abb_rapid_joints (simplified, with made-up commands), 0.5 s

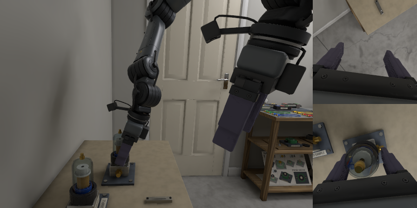R joints 54 28 -120 81 -23 -40 -44, 405 -171 69, 34 -2 -94, -7 -100 0, 73. L joints -37 17 -35 134 36 -77 138, 202 116 253, 19 -17 -97, -67 -74 0, 94. Torso joints 664. Base. Camera 353 384 344, -9 -98 -19, -100 8 4
T_ROB_R: MoveAbsJ [53.8,27.6,-119.9,80.9,-23.0,-39.9,-43.9], v10, fine, tool0;
T_ROB_R: g_MoveTo 72.8;
T_ROB_L: MoveAbsJ [-37.3,17.2,-35.2,133.6,35.9,-76.7,138.0], v10, fine, tool0;
T_ROB_L: g_MoveTo 94.0;
Set_torso [664.3];
Set_base [0.0,0.0,0.0];

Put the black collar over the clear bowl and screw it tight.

T_ROB_R: MoveAbsJ [55.8,32.3,-124.0,81.3,-12.6,-25.7,-81.0], v40, fine, tool0;
T_ROB_R: g_MoveTo 51.8;
T_ROB_L: MoveAbsJ [-37.5,17.0,-35.0,133.4,35.8,-76.5,137.9], v10, fine, tool0;
Set_torso [665.2];
Set_base [-0.1,-0.1,0.0];
